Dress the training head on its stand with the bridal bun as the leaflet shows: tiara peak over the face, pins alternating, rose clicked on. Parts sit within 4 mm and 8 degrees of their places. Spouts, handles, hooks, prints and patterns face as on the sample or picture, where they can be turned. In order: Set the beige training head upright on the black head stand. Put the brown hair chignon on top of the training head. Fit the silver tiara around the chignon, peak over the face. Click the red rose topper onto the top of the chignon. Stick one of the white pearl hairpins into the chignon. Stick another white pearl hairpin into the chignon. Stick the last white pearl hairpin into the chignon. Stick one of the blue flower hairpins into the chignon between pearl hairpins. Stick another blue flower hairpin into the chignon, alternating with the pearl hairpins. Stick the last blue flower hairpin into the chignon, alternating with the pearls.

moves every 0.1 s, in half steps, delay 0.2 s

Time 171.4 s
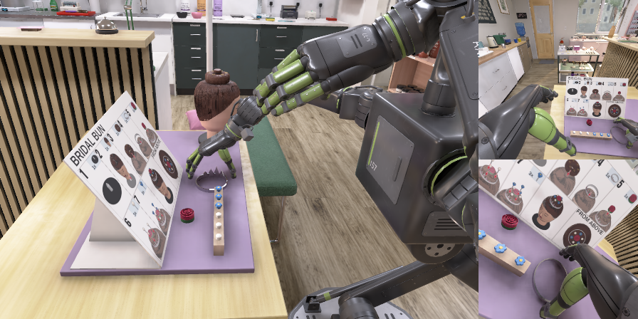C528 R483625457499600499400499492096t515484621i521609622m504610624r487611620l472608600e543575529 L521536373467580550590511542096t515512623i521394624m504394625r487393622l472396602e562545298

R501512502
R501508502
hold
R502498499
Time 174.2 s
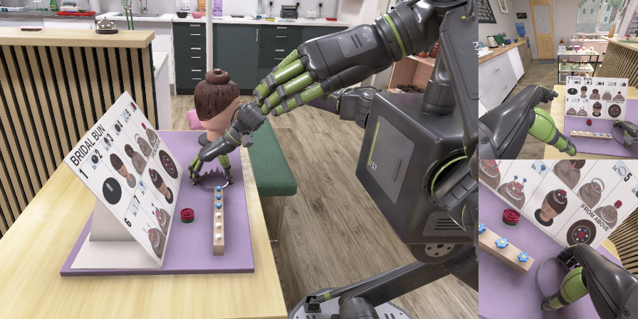C528 R483628457499600499400499492087t515494624i521596625m504596625r487591621l473589609e543577529 L521536373467580550590511542096t515512623i521394624m504394625r487393622l472396602e561545298

R502446506501504502500e498474501
R501434514500510500500e503466500
R499424524500518500500i500494501
R501416536503524500500
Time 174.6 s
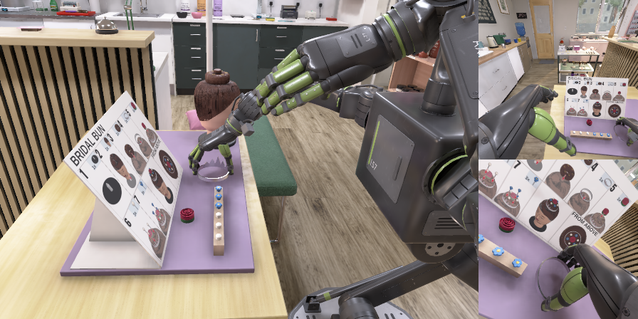C528 R483618458498600500400498495088t515493624i521596625m504597625r487591621l473589609e543573529 L521536373467580550590511542096t515512623i521394624m504394625r487393622l472396602e562545297

R500408544503528500500
R501408551503532500500
R501410556503534500500
R501416558503534500500e510464502
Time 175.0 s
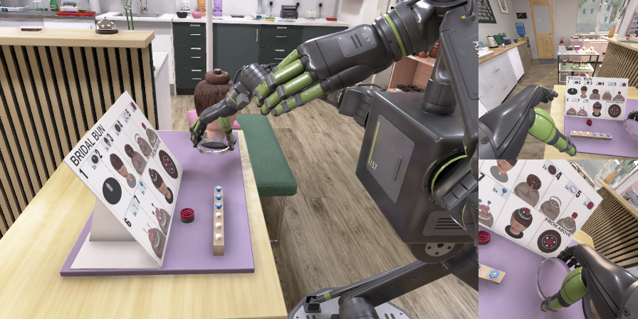C528 R483600467498600501401498513088t515493624i521596625m504597625r487591621l473590609e544566530 L521536373467580550590511542096t515512623i521394624m504394625r487393622l472396602e562545297

R499418562503534500500e510462500
R499420565503534500500e509466498
R500422567504536499500e506472498
R500426570504536499500e510462497
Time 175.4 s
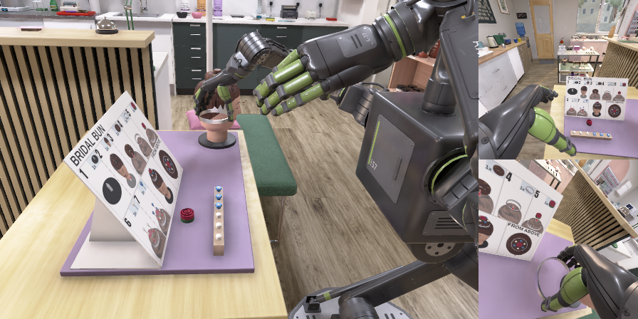C528 R483582480498600504408497538088t515493624i521596625m504597625r487591621l473590609e546559530 L521536373467580550590511542096t515512623i521394624m504394625r487393622l472396602e562545297

R498430574503534497500e519450498
R499434578502534499500e527444498
R499438581503536500500e529444497
R498446587503536500500e527450496
